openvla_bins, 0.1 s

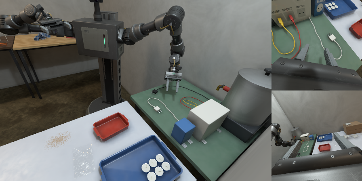R -421 -338 735, 70 50 -51, -71 46 -53, 110. L 243 -2 904, -13 98 -16, -99 -12 10, 52. Base. Camera 604, 5 -81 -58

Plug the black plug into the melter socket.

128 128 128 128 128 128 255 117 120 141 127 145 141 120 128 128 128
